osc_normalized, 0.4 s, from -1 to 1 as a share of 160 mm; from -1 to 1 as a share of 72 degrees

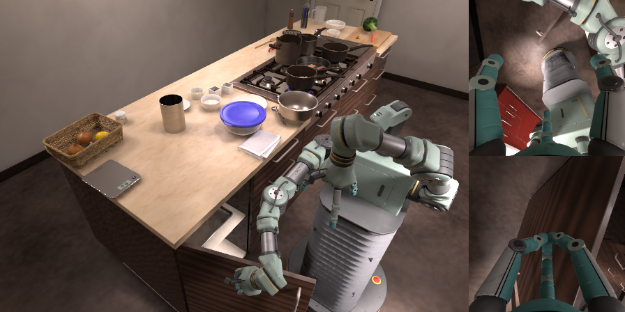R 633 -222 816, -7 -54 -84, -96 -21 21, 0, tips 0 -6 147, 6 5 148, -8 5 147. L 451 -42 1219, 0 0 -100, 0 -100 0, 142, tips 0 82 147, 71 -41 147, -71 -41 147. Camera 1083 105 1876, -61 -47 -64, -61 79 0

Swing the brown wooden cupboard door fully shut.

[-0.248, -0.078, 0.001, 0.000, 0.037, 0.014, 1.00, 0.000, -0.010, 0.002, 0.000, 0.000, 0.000, 0.000, 0.000, 0.000, 0.000, 0.000, 0.000, 0.000, 0.000, 0.000, -1.00, 0.000, 0.000, 0.000, 0.000, 0.000, 0.000, 0.000, 0.000, 0.000]
